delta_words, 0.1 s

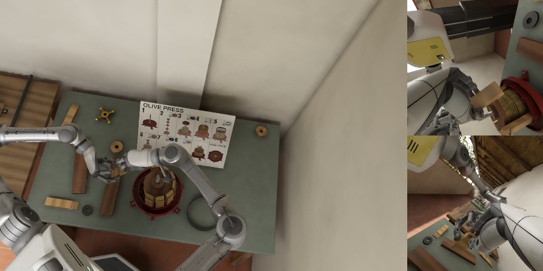R -139 1461 537, -43 90 5, -90 -43 -1, 5, tips 16 37 134, 25 59 136, 6 58 135, -11 44 62. L -178 1515 542, 90 43 0, 3 -6 100, 33, tips 15 -26 134, 25 -75 135, 6 -75 136, -11 -47 60. Base. Camera 1769, 10 90 43, 99 -11 0

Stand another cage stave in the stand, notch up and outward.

R right 0 close 5t500517494i498492497m500492496r500500499 L right 0 open 1t500500499i500499500m500499500r500501500
